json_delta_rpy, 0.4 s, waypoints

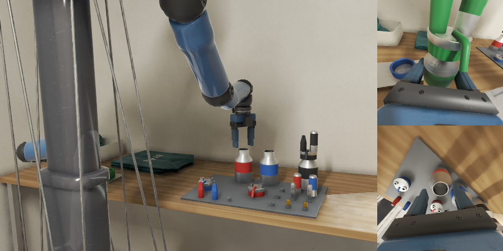R 657 -131 1006, 0 0 -100, 83 -56 0, 62. L 341 467 967, 94 -24 -26, -25 -97 0, 71. Base. Camera -775 -730 1338, 85 51 -16, 51 -86 -3

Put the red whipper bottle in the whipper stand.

{"right": {"position": {"x": 0.0, "y": -2.0, "z": -29.7}, "rotation": {"roll": 0.0, "pitch": 0.0, "yaw": 7.3}}, "left": {"position": {"x": 90.6, "y": -22.9, "z": 4.1}, "rotation": {"roll": 0.0, "pitch": -0.1, "yaw": 0.0}, "grip": 0.64}}
